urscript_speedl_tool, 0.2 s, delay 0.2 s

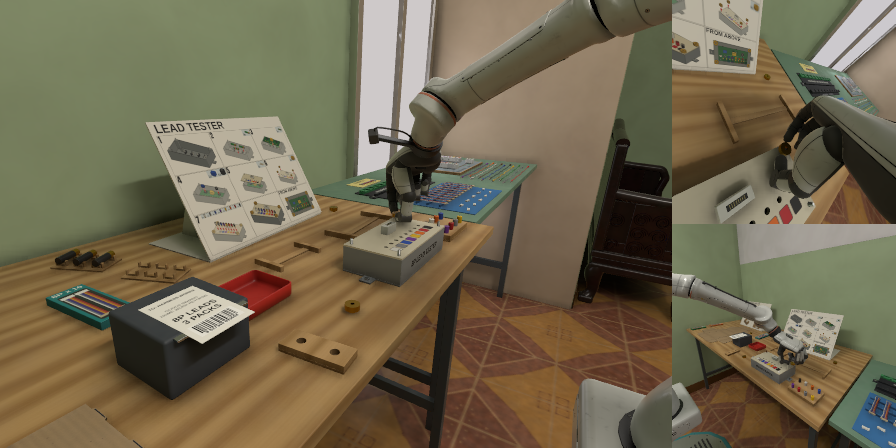R 149 263 867, -1 100 3, -9 -3 100, 15, tips 24 40 155, 24 92 157, 9 62 102, -14 58 89, -31 56 80. Base. Camera 317, 1 31 95, 100 -2 0

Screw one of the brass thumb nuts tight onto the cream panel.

speedl(in_tool([0.001, 0.003, -0.001, 0.01, 0.01, -0.66]), a=5)
rq_move(228)
set_thumb([0.000, 0.000, 0.000])
set_index([0.001, -0.007, 0.001])
set_middle([0.000, 0.000, 0.000])
set_ring([0.000, -0.002, 0.008])
set_little([0.001, -0.003, 0.008])
set_base([0.000, 0.000, 0.00])
